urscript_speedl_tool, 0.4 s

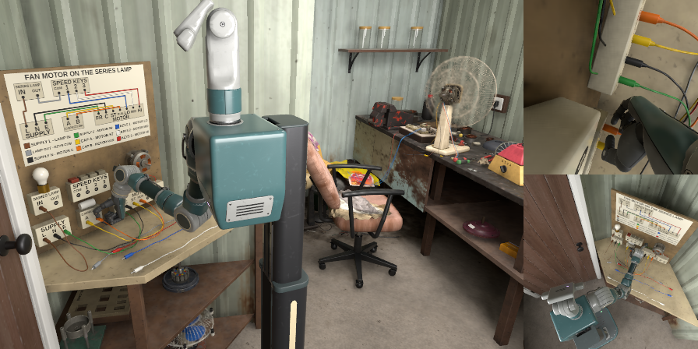R -618 658 1255, -79 48 -38, 32 85 43, 10, tips 15 30 106, 17 65 108, 7 44 67, -10 42 58, -22 42 53. Base. Camera 1520, 0 35 94, 100 0 0

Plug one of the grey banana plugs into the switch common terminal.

speedl(in_tool([-0.003, -0.001, 0.000, 0.00, 0.00, 0.00]), a=5)
rq_move(227)
set_thumb([0.002, 0.000, 0.000])
set_index([0.001, -0.003, 0.000])
set_middle([-0.002, 0.000, 0.012])
set_ring([0.000, -0.007, 0.007])
set_little([0.002, -0.005, 0.010])
set_base([0.000, 0.001, 0.000])
